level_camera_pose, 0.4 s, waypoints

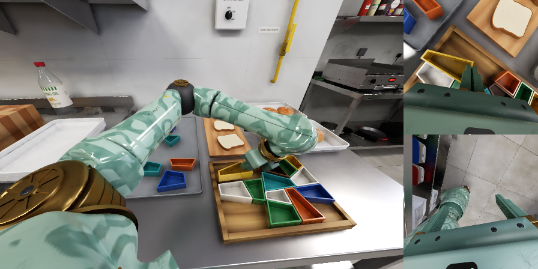R 398 217 -185, 0 100 0, 63 0 -77, 110. L 149 359 343, -26 88 40, 86 2 50, 3. Base. Head 50 34. Camera 1305, 0 56 83, 100 0 0
R600554204500600500563500423110 L537590336474588540586502550003 B500500500 E500500

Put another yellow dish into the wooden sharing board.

R600554204500600500564500423110 L537592335474588540586502550000 B500500499
